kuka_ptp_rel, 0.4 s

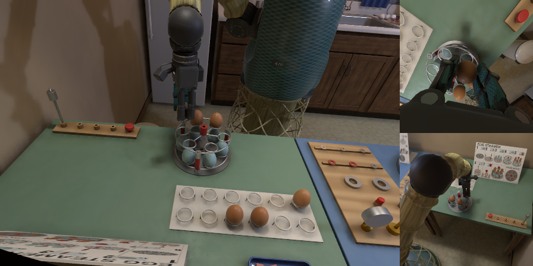R joints 148 17 16 110 -32 -46 79, 694 -199 168, 0 0 -100, -76 -65 0, 41. Torso joints 533. Base. Camera 1211 59 541, -73 -28 -62, -41 91 6

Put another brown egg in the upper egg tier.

PTP_REL {A1 -3.25, A2 -1.03, A3 -0.62, A4 0.56, A5 -1.85, A6 3.27, A7 1.60}
GRIP(38.8)
